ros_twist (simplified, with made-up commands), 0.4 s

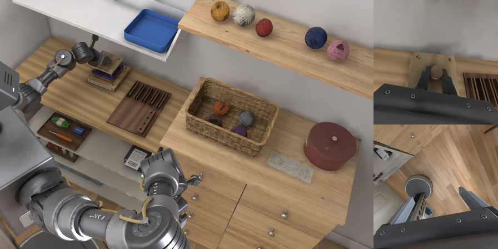R 327 -413 338, 0 0 -100, 0 -100 0, 110. L 707 442 119, 69 18 -70, 26 -97 0, 26. Base. Camera -32 -734 1415, 47 39 -79, 72 -68 9

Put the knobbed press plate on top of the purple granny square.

right_twist: {linear: {x: 0.000, y: 0.000, z: 0.000}, angular: {x: 0.00, y: 0.00, z: 0.00}}
right_gripper: {position: 0.110}
left_twist: {linear: {x: 0.000, y: 0.000, z: -0.069}, angular: {x: 0.00, y: 0.00, z: 0.00}}
left_gripper: {position: 0.000}
cmd_vel: {linear: {x: 0.000, y: 0.000}, angular: {z: 0.000}}
